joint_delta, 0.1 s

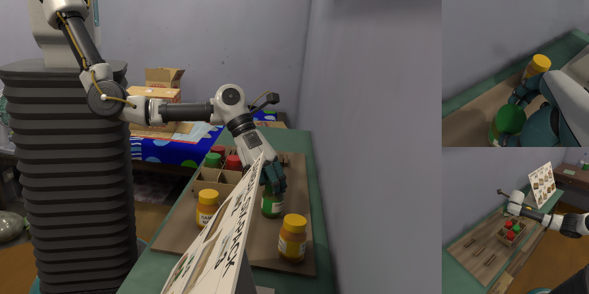R joints 20 26 71 -12 -67 91, 524 -536 92, 36 0 -93, 9 -100 3, 40, tips 15 18 125, 24 74 125, 6 73 126, -10 40 66, -22 39 59. Torso joints 421. Base. Camera 263 -1209 450, 18 92 -36, 98 -17 4

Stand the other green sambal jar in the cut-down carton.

R500500500500500500484t500504499i500496500m500498499r500500500l500500499 B500500500
